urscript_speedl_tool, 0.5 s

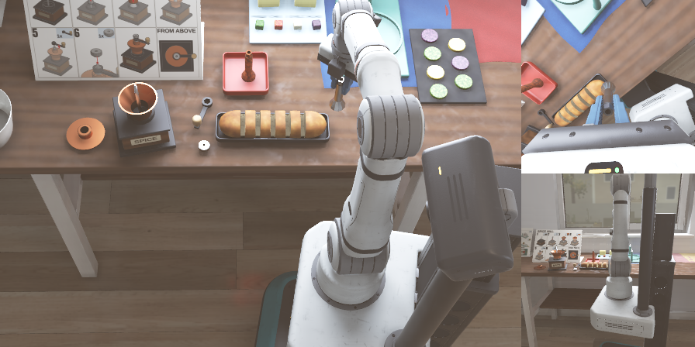R 208 1347 994, 1 100 -1, 80 -1 -60, 18. Base. Camera 1533, 2 87 49, 100 -2 0

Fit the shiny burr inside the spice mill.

speedl(in_tool([-0.143, -0.188, -0.063, -0.01, 0.00, -0.06]), a=5)
rq_move(255)
set_base([0.000, 0.000, 0.000])
